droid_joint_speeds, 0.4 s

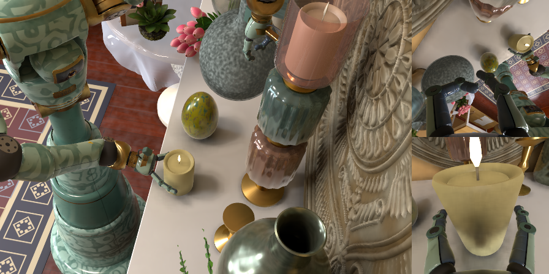R joints 87 10 -129 104 -28 -57 -143, 406 120 50, 70 69 -19, 70 -72 0, 83, tips 0 -50 96, 0 49 97. L joints 143 48 -128 75 -60 103 -71, 395 301 315, 0 0 -100, 0 -100 0, 0, tips 0 0 97, 0 -7 72. Torso joints 595. Camera 820 -163 902, -44 38 -81, 58 81 6

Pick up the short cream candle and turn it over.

[0.00, 0.00, 0.00, 0.00, 0.00, 0.00, 0.00, 0.15, 0.000, 0.022, 0.000, 0.000, -0.022, 0.000, 0.00, 0.00, 0.00, 0.00, 0.00, 0.00, 0.00, 1.00, 0.000, 0.000, 0.000, 0.000, 0.000, 0.000, 0.000]
